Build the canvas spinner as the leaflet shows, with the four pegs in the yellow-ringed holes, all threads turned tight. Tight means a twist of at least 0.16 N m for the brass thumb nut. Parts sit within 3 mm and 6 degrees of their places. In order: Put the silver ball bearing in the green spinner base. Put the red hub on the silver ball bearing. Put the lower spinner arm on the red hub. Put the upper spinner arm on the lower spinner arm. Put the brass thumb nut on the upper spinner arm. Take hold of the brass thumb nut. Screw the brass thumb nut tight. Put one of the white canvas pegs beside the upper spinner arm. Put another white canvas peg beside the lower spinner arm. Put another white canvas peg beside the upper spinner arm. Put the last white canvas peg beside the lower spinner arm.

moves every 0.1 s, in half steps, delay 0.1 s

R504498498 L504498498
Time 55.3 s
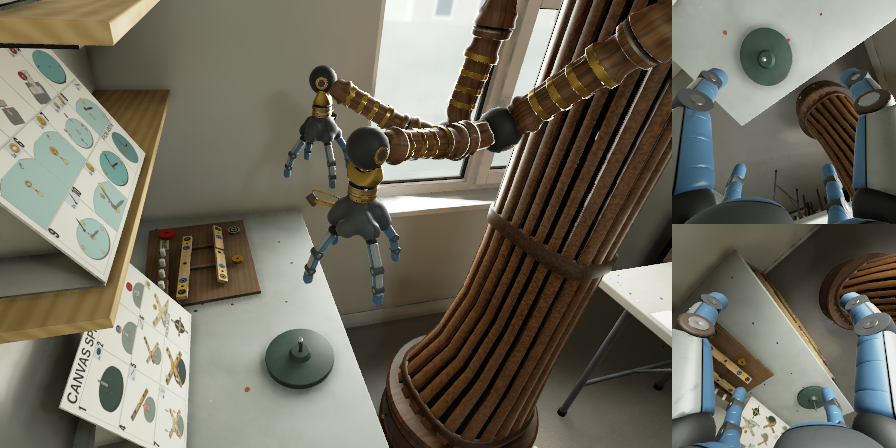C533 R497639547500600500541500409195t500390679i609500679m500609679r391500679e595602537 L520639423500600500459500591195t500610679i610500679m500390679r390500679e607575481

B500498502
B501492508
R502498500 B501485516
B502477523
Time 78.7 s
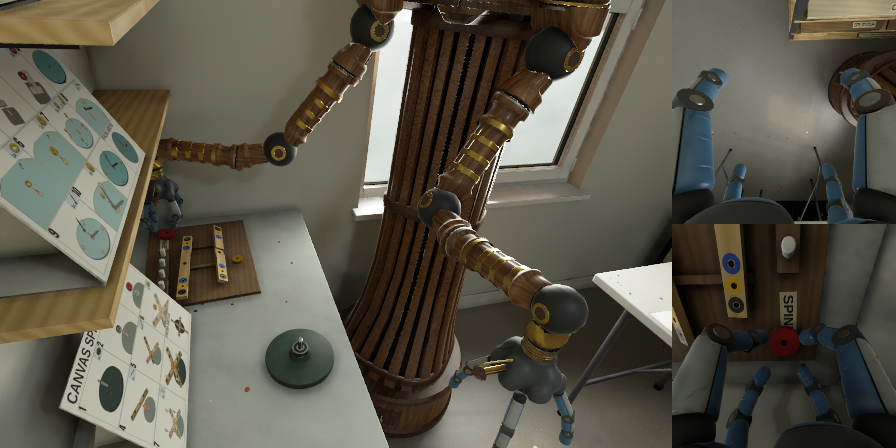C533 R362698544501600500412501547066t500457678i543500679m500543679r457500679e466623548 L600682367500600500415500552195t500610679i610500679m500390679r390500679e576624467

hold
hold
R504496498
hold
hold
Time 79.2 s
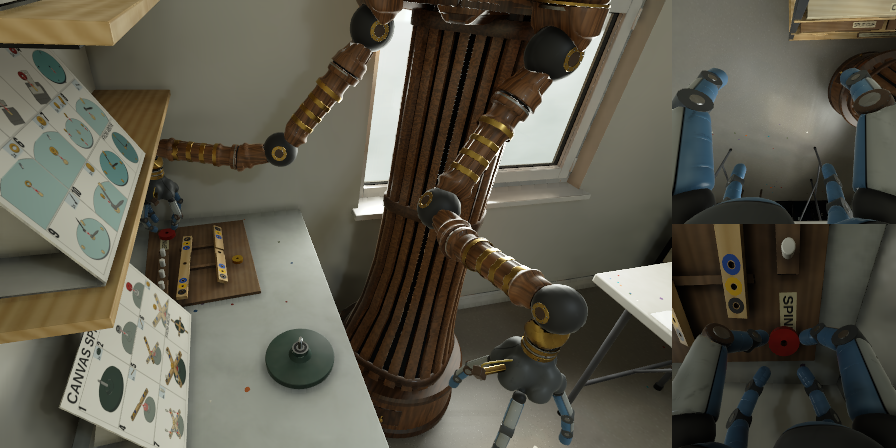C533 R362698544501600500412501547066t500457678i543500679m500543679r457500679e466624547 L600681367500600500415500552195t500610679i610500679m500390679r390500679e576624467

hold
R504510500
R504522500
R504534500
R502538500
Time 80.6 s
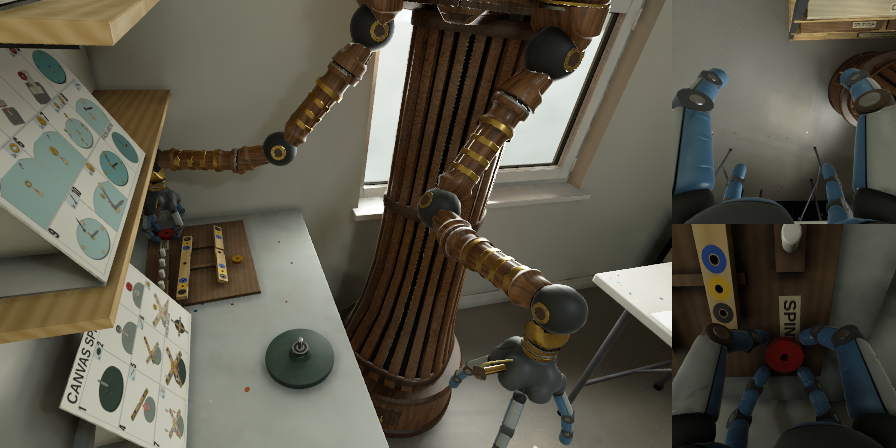C533 R362708544501600500412501547066t500457678i543500679m500543679r457500679e466623548 L600681367500600500415500552195t500610679i610500679m500390679r390500679e576624467

R502496500500502500500t500504500i495500500m500495500r506500500
R502498500500504500500t500504501i495500500m500495500r506500500
R502498500500504500500t500504500i495500500m500495500r506500500
R504498500500500500500t500505500i495500500m500495500r506500500
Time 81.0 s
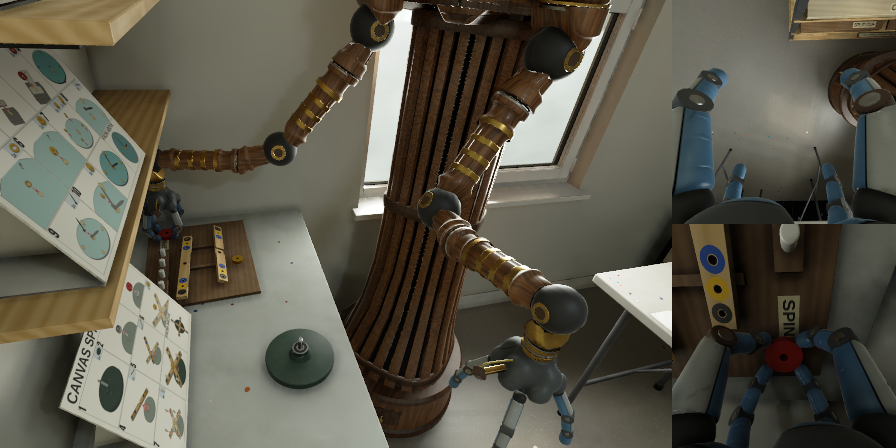C533 R362708544500600500412500548054t500463679i537500679m500537679r464500679e466623548 L600681367500600500415500552195t500610679i610500679m500390679r390500679e576624467

Rt500505500i499500500m500495500r506500499
Rt500502499i496500498m500497499r505500498
R502498500t500507496i487500494m500489495r513500494
Rt500512494i480500491m500481491r520500491
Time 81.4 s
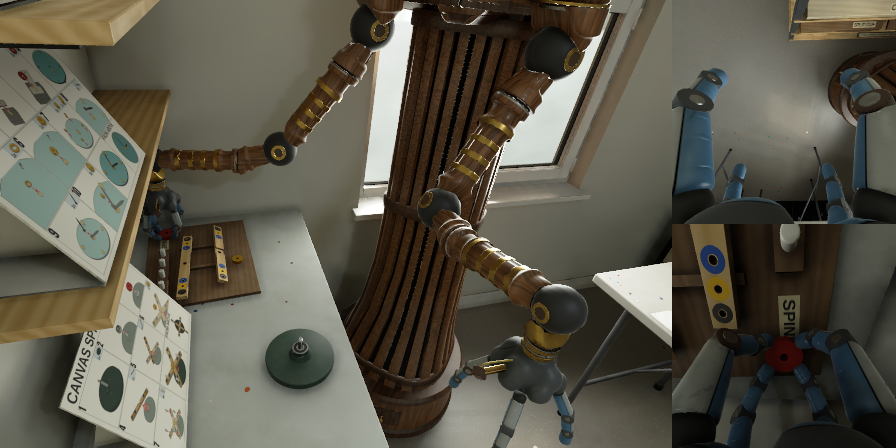C533 R362708544500600500412500548049t500466679i535500679m500534679r466500680e466623548 L600681367500600500415500552195t500610679i610500679m500390679r390500679e576624467

Rt500514494i478500490m500479490r522500489
R504494500t500513494
R504482500
R502464500
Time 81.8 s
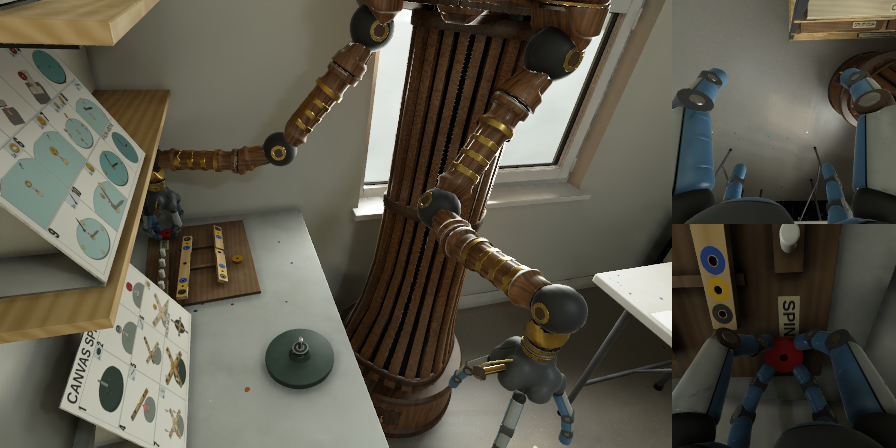C533 R363708543500600500412500548046t500467678i533500678m500533678r467500679e466623548 L600681367500600500415500552195t500610679i610500679m500390679r390500679e576624467

R504440498
R513420493
R528422478
R543434461
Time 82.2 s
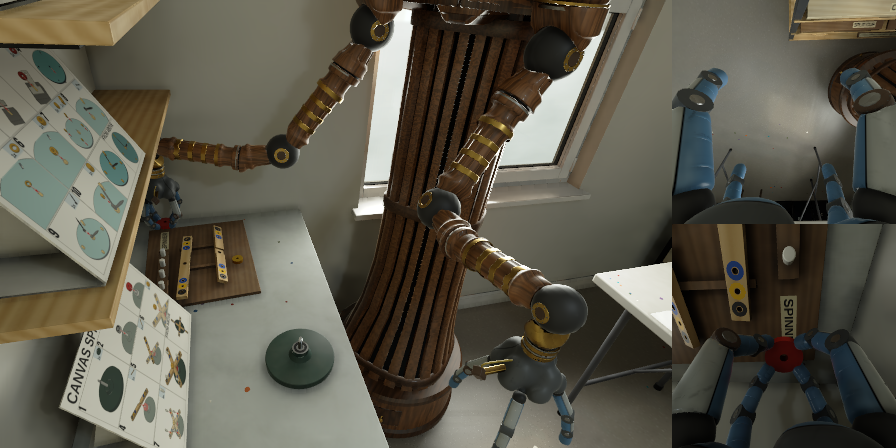C533 R364694542499600500412500548046t500467678i533500678m500533678r467500679e468625547 L600681367500600500415500552195t500610679i610500679m500390679r390500679e576624467

R560454446
R573474433
R578488428
R578494428
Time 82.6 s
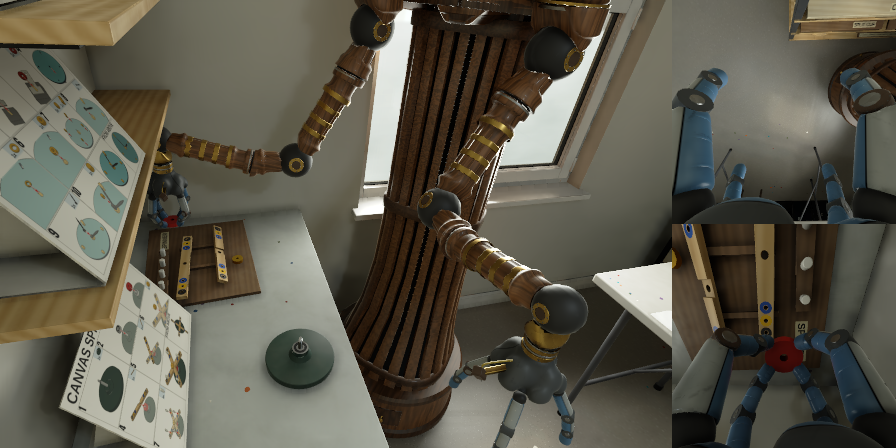C533 R377685529499600500412499547046t500467678i533500678m500533678r467500679e478630544 L600682367500600500415500552195t500610679i610500679m500390679r390500679e576624467

R578498430
R578500430
R578500428
R580500428
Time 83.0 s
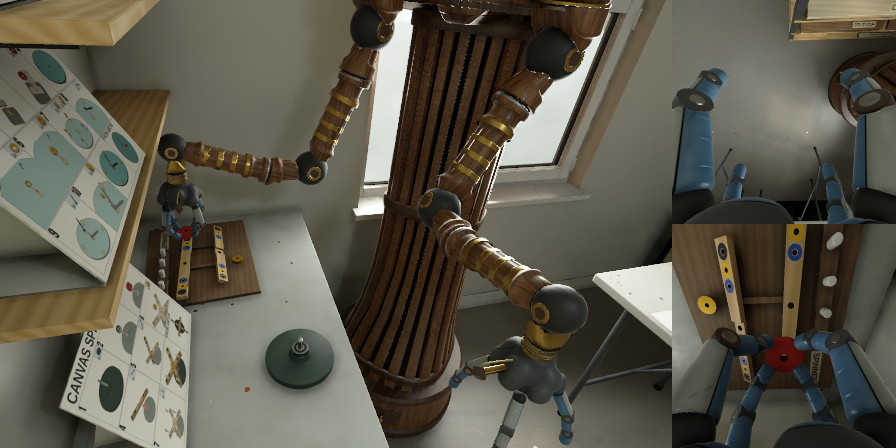C533 R394685513499600500412499548046t500467678i533500678m500533678r467500679e491636542 L600681367500600500415500552195t500610679i610500679m500390679r390500679e576624467

R580500428
R578500428
R578498428
R578498428i480499491m501480490r521501490
